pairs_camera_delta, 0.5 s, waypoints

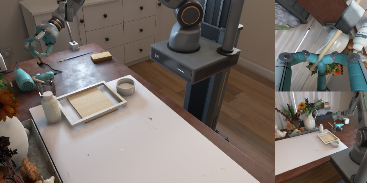R -424 -154 977, -44 78 -43, 88 30 -35, 4, tips 0 -15 132, 9 5 131, -4 4 132. Camera 676, 0 -81 -58

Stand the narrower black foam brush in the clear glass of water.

position x=-1 y=+47 z=+44 rotation rx=-0.8 ry=+1.5 rz=+0.1 grip=-4 thumb thumb_x=+0 thumb_y=+7 thumb_z=-4 index index_x=-5 index_y=-3 index_z=-4 middle middle_x=+4 middle_y=-6 middle_z=-4
